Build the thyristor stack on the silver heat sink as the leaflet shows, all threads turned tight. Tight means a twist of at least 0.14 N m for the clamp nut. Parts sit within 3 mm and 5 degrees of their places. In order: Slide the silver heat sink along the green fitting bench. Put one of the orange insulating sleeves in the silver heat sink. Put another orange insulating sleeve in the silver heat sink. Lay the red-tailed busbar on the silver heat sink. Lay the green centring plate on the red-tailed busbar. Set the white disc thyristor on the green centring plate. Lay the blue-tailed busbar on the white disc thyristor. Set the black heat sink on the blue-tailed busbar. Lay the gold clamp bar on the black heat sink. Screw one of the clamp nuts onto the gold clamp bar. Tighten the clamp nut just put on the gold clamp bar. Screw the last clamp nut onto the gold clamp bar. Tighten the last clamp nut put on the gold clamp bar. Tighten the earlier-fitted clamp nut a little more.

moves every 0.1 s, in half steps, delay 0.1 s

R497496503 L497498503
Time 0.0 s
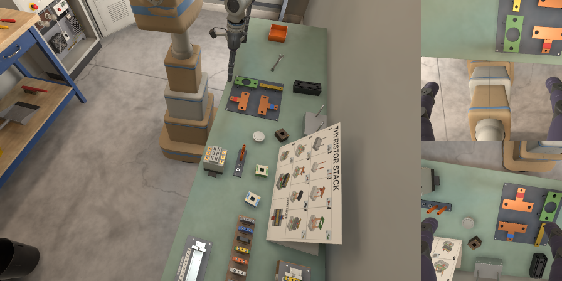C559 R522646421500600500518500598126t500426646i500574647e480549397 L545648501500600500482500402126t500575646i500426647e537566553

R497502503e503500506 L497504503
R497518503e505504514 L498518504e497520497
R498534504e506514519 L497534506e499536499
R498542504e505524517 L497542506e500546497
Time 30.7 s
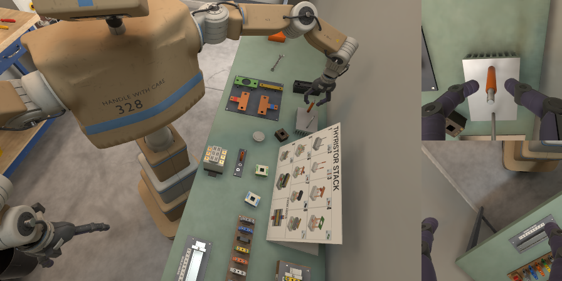C559 R413658266500600500583500556126t500426646i500574647e370555282 L623703421499600499596500472030t500524646i500477647e574607429

L494476500
L494466500
L493458498
L487454495
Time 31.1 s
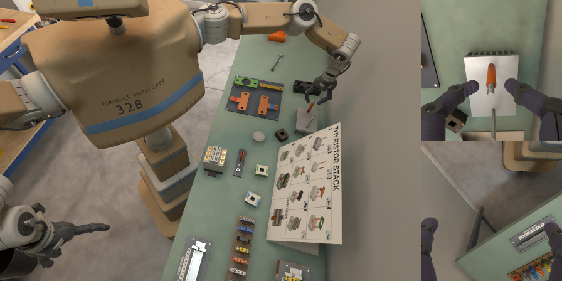C559 R413658266500600500583500556126t500426646i500574647e370555282 L623698421500600499596500472030t500524646i500477647e574604431

L476454486
L464458479
L449470468
L435480459
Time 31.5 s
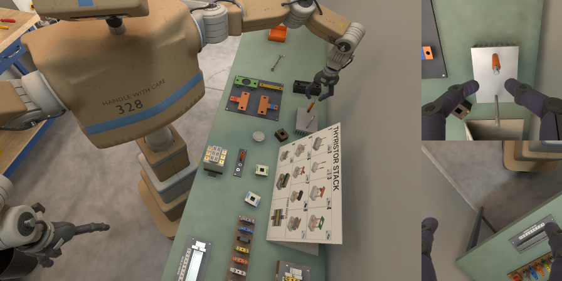C559 R413658266500600500583500556126t500426646i500574647e370555282 L618690418500600499596500472030t500524646i500477647e572600439

L423490449
L412498443
L408504438
L403508437
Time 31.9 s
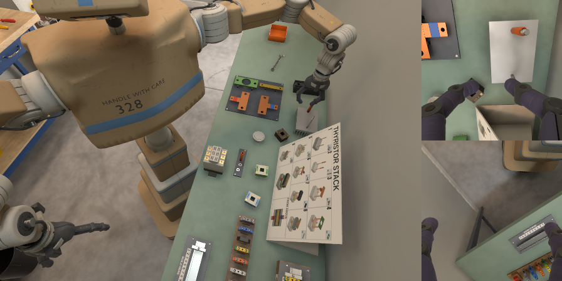C559 R413658266500600500583500556126t500426646i500574647e370555282 L603689407501600500596499472030t500524646i500477647e570601445

L403510437
L403510437
L402510435
L403510434500500500500e519494441
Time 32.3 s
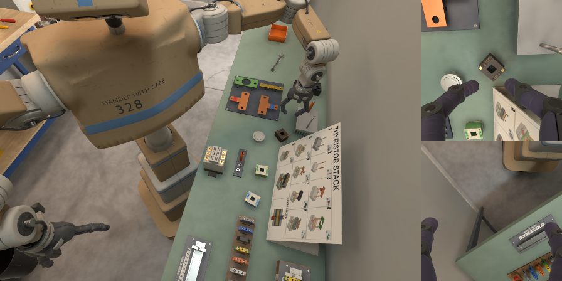C559 R413658266500600500583500556126t500426646i500574647e370555282 L586691395501600500596499472030t500524646i500477647e571601442

L405510436e521494429
L405510436e517496419
L405510438500500503500e516500409
L405508438e511502400
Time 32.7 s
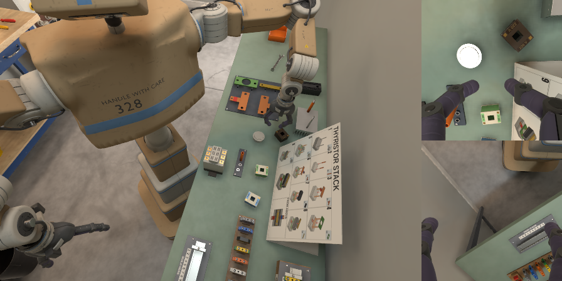C559 R413658266500600500583500556126t500426646i500574647e370555282 L564694380501600500596499472030t500524646i500477647e575600423

L405508438e501506390
L410510441e493508389
L420512446
L431514455
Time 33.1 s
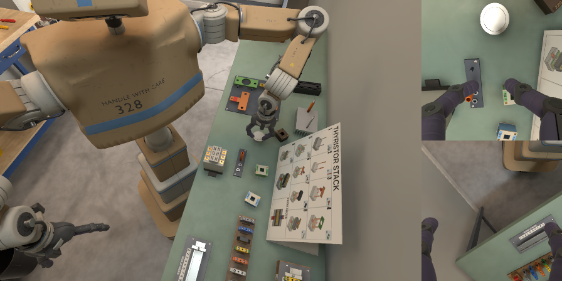C559 R413658266500600500583500556126t500426646i500574647e370555282 L545697367501600500596499471030t500524646i500477647e574602400

L446512465
L460510474
L475508485
L486506494
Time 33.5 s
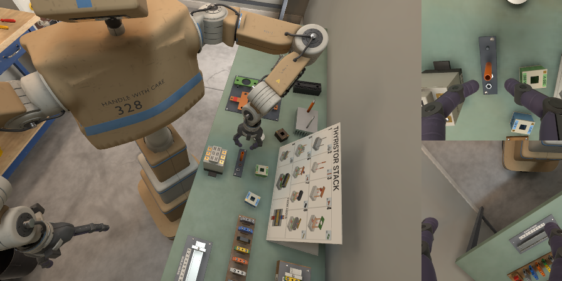C559 R413658266500600500583500556126t500426646i500574647e370555282 L535699360500600500596500472030t500524646i500477647e571605389

L496504498
L499500501
hold
hold
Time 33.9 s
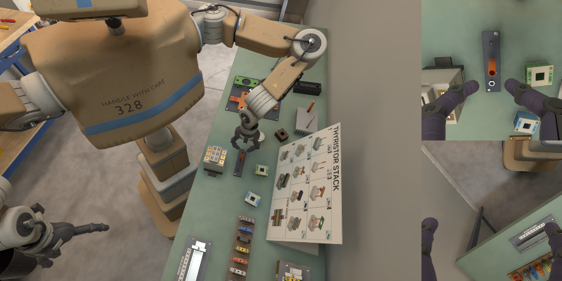C559 R413658266500600500583500556126t500426646i500574647e370555282 L534700359500600500596500472030t500524646i500477647e570605388

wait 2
L501498504
L504500504
hold
L500498503
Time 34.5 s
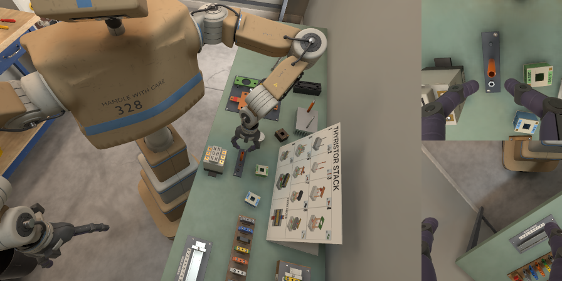C559 R413658266500600500583500556126t500426646i500574647e370555282 L535701359500600500596500472030t500524646i500477647e570606389

hold
hold
L499502501
L500508503
L500518503
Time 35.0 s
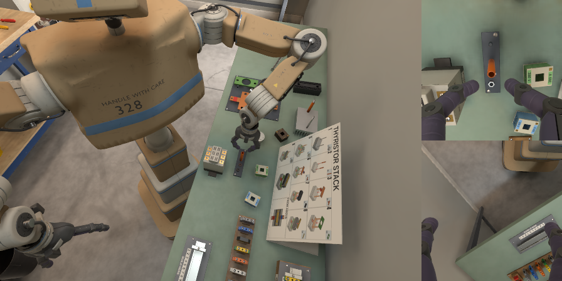C559 R413658266500600500583500556126t500426646i500574647e370555282 L535701359500600500596500472030t500524646i500477647e570606389

L500526503
L499532501
L499534501
L500528503
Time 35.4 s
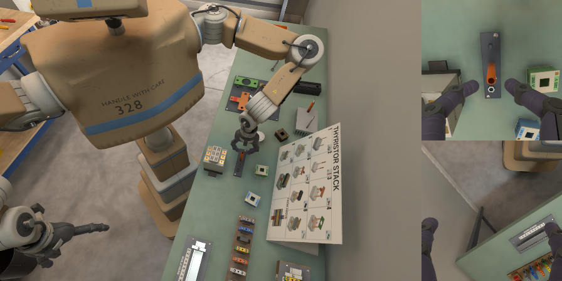C559 R413658266500600500583500556126t500426646i500574647e370555282 L535708359500600500596500472030t500524646i500477647e570611389

L500522503
L500512503
L499506501
hold
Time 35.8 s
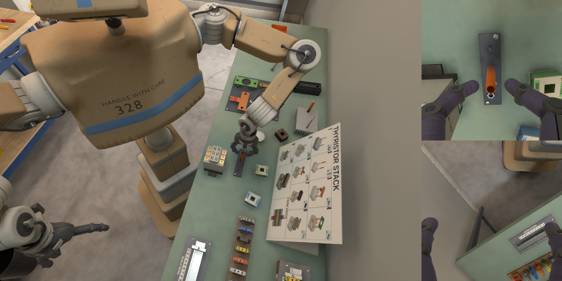C559 R413658266500600500583500556126t500426646i500574647e370555282 L535712359500600500596500472030t500524646i500477647e569613389

hold
hold
Lt500494500i500506500
hold
Lt500494500i500506500
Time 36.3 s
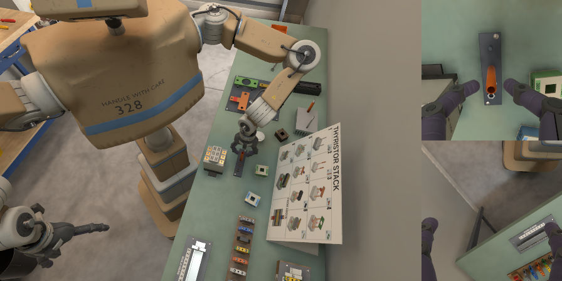C559 R413658266500600500583500556126t500426646i500574647e370555282 L535712359500600500596500472022t500519646i500480647e569614389

Lt500494500i500506500
Lt500494500i500506500
Lt500494500i500506500
Lt500494500i500506500
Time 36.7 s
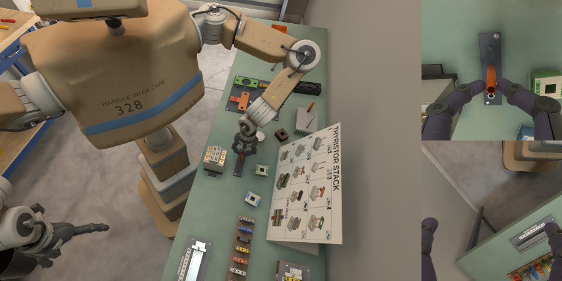C559 R413658266500600500583500556126t500426646i500574647e370555282 L535712359500600500596500472011t500513647i500486647e569614389

Lt500497499i500505498
Lt500496497i500508496
hold
Lt500493498i500510497
